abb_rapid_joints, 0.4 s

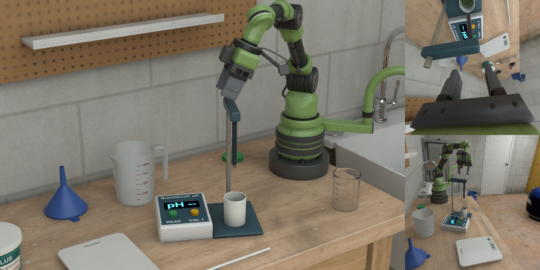R joints 11 31 56 -49 95 29, 377 -139 358, 16 -39 -91, 92 38 0, 48. Camera 1840 161 849, -90 -22 -38, -23 97 -1
MoveAbsJ [11.3,31.1,55.8,-49.3,94.9,28.9], vmax, fine, tool0;
g_MoveTo 47.7;

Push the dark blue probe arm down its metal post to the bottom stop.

MoveAbsJ [10.9,30.2,62.9,-47.1,87.8,34.5], vmax, fine, tool0;
g_MoveTo 0.2;
